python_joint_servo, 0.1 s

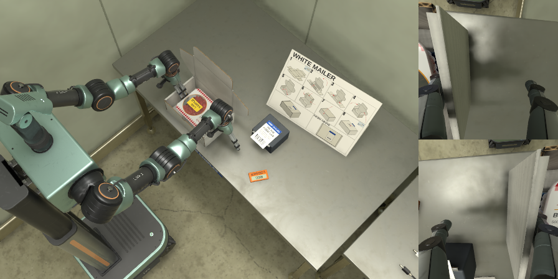R joints 45 -8 40 -10 -84 -84, 637 -173 860, 3 -7 -100, -1 100 -7, 126, tips 0 -75 145, 12 77 146, -12 76 145. L joints 44 -9 41 -10 -84 -83, 635 168 860, 4 7 -100, -1 100 7, 126, tips 0 76 145, 12 -77 146, -12 -76 146. Torso joints 808. Base. Camera 97 -760 2672, 24 32 -92, 74 -67 -4
right.servo_j([0.787, -0.140, 0.690, -0.172, -1.458, -1.462])
right.gripper.move(0.126)
right.move_thumb(0.000, -0.075, 0.145)
right.move_index(0.012, 0.077, 0.146)
right.move_middle(-0.012, 0.076, 0.145)
left.servo_j([0.770, -0.149, 0.717, -0.183, -1.462, -1.441])
left.gripper.move(0.126)
left.move_thumb(0.000, 0.076, 0.145)
left.move_index(0.012, -0.077, 0.146)
left.move_middle(-0.012, -0.076, 0.146)
torso.move(0.808)
base.move(0.000, 0.000, 0.000)

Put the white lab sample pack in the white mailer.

right.servo_j([0.769, -0.140, 0.754, -0.173, -1.500, -1.471])
right.move_index(0.012, 0.079, 0.145)
right.move_middle(-0.012, 0.081, 0.143)
left.servo_j([0.757, -0.150, 0.772, -0.182, -1.502, -1.451])
left.move_index(0.012, -0.078, 0.145)
left.move_middle(-0.012, -0.082, 0.143)
